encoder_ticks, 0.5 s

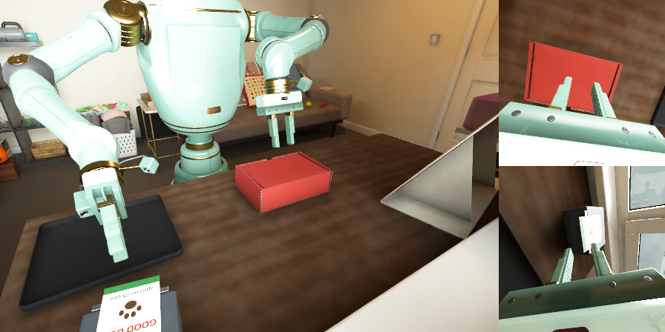R joints 53 60 -68 83 18 -32 -8, 638 -446 103, 85 -10 -52, 51 -6 86, 32. L joints 95 7 -100 79 100 -87 93, 549 -15 160, 26 -3 -96, -15 -99 -1, 35. Torso joints 319. Base. Camera 1007 -458 404, -72 53 -45, 59 81 0
2651,2733,1270,2990,2249,1685,1960,32,3128,2130,906,2951,3185,1061,3104,35,319,0,0,2048

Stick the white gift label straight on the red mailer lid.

2421,2509,1666,2794,1530,1882,2237,31,3127,2130,906,2950,3184,1061,3104,35,319,0,0,2048
